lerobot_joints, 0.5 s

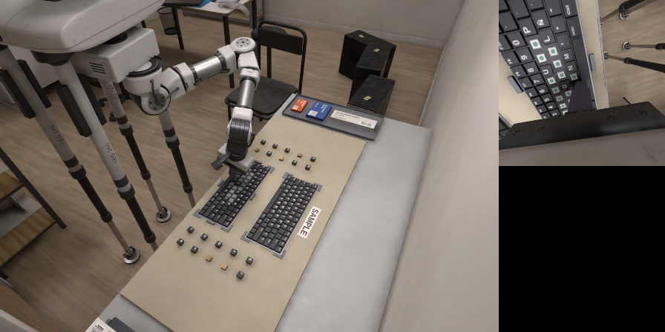R joints -62 97 99 135 80 84 24, 529 -23 29, -20 2 -98, -97 10 20, 0. Torso joints 618. Base. Camera 921 -640 807, -33 62 -71, 91 42 -5
{"j1.pos": -62.0, "j2.pos": 96.6, "j3.pos": 98.7, "j4.pos": 135.4, "j5.pos": 80.5, "j6.pos": 83.9, "j7.pos": 24.3, "grip.pos": 0, "t1.pos": 618.0, "forward.pos": 0.0, "left.pos": 0.0, "turn_left.pos": 0.0}

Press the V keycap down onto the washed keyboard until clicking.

{"j1.pos": -62.8, "j2.pos": 97.2, "j3.pos": 96.6, "j4.pos": 135.6, "j5.pos": 78.5, "j6.pos": 84.8, "j7.pos": 25.3, "grip.pos": 29, "t1.pos": 615.5, "forward.pos": 0.0, "left.pos": 0.0, "turn_left.pos": 0.0}
